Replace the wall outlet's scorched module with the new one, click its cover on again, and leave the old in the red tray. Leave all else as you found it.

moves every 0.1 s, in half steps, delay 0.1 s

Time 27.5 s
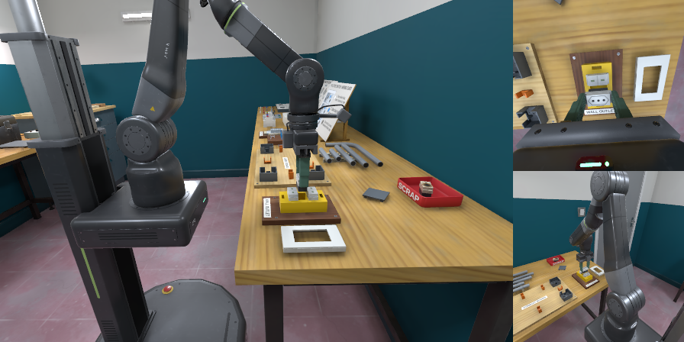C521 R522564392500600500499500400047e463437413

hold
hold
R498508500500500498500
R500518500
R500520500500500498500
R498518500
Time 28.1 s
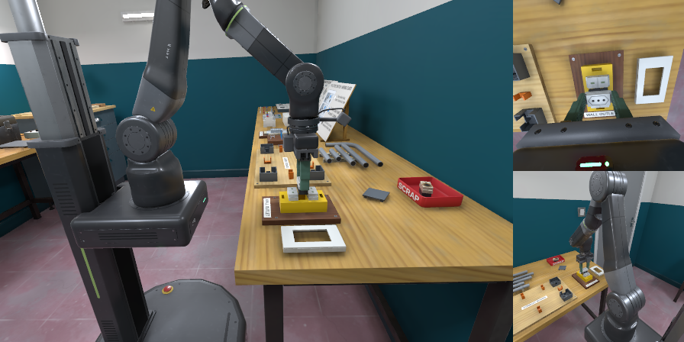C521 R522567392501600500499500400047e465438413

R498512500
R498506500
R496502500
R494502502
R496502502
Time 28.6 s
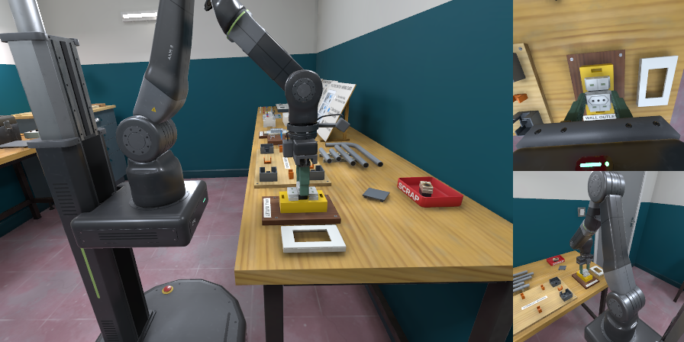C521 R522570392502600500499500400047e467439413

R498504500500500502500
R498508500
R498514500500500502500
hold
R498504500
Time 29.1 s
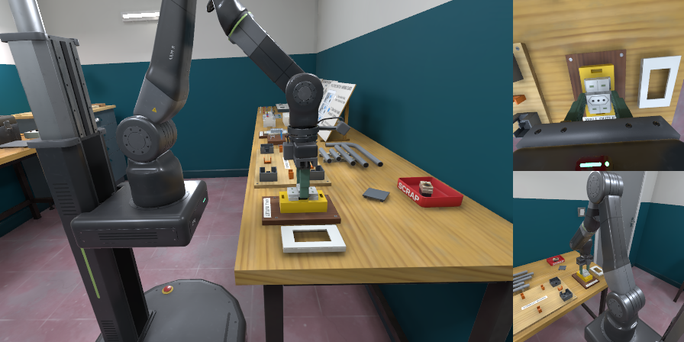C521 R522572392501600500498500400047e469440413

hold
hold
R498510500
R498518500
R498522500
R498526500
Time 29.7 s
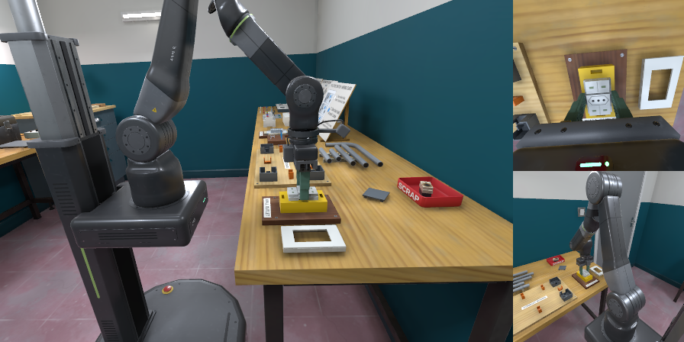C521 R522573392501600500498500400047e471440413

R498524502
hold
R498514502500500502500
R498506500
R498500500
